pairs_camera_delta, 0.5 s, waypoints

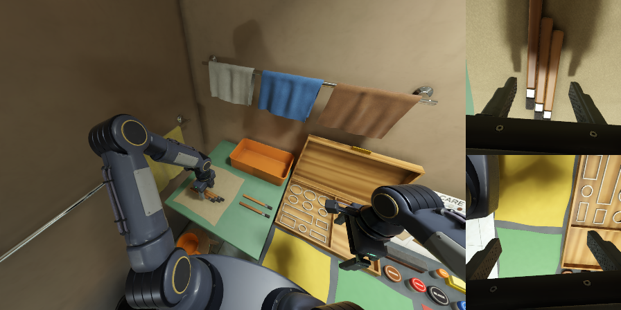R 307 245 438, 0 70 71, 32 -67 67, 110. L -132 185 796, 1 71 71, 49 -62 61, 66. Base. Head 15 45. Camera 736, 0 -71 -71

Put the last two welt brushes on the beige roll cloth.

R: position x=+0 y=+0 z=+0 | L: position x=+67 y=-6 z=-27 rotation rx=-0.1 ry=+0.0 rz=+0.0 grip=+9 | base forward=+0 left=+0 turn_left=+0.0 | head pan=+0.2 tilt=+0.0
